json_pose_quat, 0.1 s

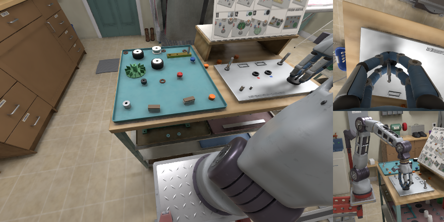R 598 -402 40, -1 0 -100, -26 96 0, 0, tips 18 -6 146, 18 8 147, -18 7 147, -18 -7 147. Base. Camera 318 179 317, 57 -9 -81, -16 -99 0
{"arm": {"position": [0.598, -0.402, 0.040], "rotation": [0.004, 0.132, -0.991, -0.002], "gripper": 0.000, "thumb": [0.018, -0.006, 0.146], "index": [0.018, 0.008, 0.147], "middle": [-0.018, 0.007, 0.147], "ring": [-0.018, -0.007, 0.147]}, "base": [0.000, 0.000, 0.000]}

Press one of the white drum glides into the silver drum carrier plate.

{"arm": {"position": [0.584, -0.405, 0.040], "thumb": [0.018, 0.002, 0.142], "index": [0.018, -0.005, 0.141], "middle": [-0.018, -0.005, 0.141], "ring": [-0.018, 0.005, 0.141]}}
